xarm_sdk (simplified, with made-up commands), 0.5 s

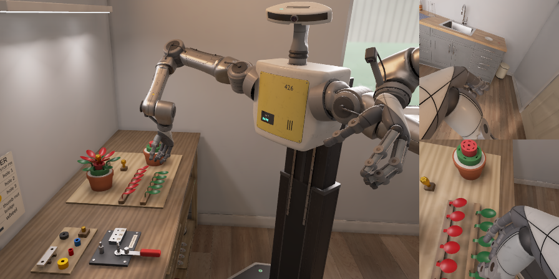R 390 -455 181, 56 5 -82, -75 -38 -54, 22, tips 14 25 134, 25 78 136, 6 48 125, -11 70 131. L 457 451 547, 68 -37 -63, -37 -92 13, 104, tips 9 10 133, 25 -112 135, 6 -113 135, -11 -113 131. Base. Camera 986 729 785, -56 -74 -37, -80 60 2
right.set_servo_cartesian([390.4, -454.5, 180.6, -146.8, -10.2, -69.7])
right.set_gripper_position(178)
right.move_thumb(14.4, 25.1, 134.0)
right.move_index(24.6, 77.9, 135.8)
right.move_middle(5.8, 48.3, 125.5)
right.move_ring(-11.3, 70.0, 131.3)
left.set_servo_cartesian([456.9, 451.1, 547.3, 168.3, -49.7, -13.2])
left.set_gripper_position(850)
left.move_thumb(8.8, 9.9, 133.1)
left.move_index(24.9, -112.5, 134.8)
left.move_middle(6.5, -112.5, 135.3)
left.move_ring(-11.4, -113.3, 131.3)
base.move(0.0, 0.0, 0.0)

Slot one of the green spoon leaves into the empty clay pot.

right.set_servo_cartesian([390.0, -445.3, 155.1, -151.3, -19.8, -53.4])
right.move_thumb(14.5, 25.0, 134.0)
right.move_index(24.6, 77.7, 135.7)
right.move_middle(6.1, 48.1, 125.2)
right.move_ring(-11.4, 69.9, 131.7)
left.set_servo_cartesian([456.8, 451.2, 547.2, 168.3, -49.8, -13.2])
base.move(-0.1, 0.1, 0.0)
